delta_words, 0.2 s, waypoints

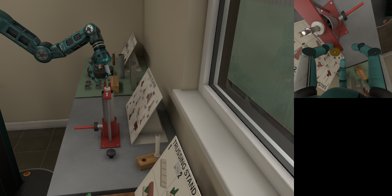R -221 472 1148, 1 100 0, -62 1 79, 55, tips 0 -39 154, 30 17 153, -29 17 153. Base. Camera 766, 0 45 89, 100 -1 0

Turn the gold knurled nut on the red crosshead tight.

R left 19 down 1 away 14 tipaway 0 close 4t500507498i499499500m500500500 B500500500
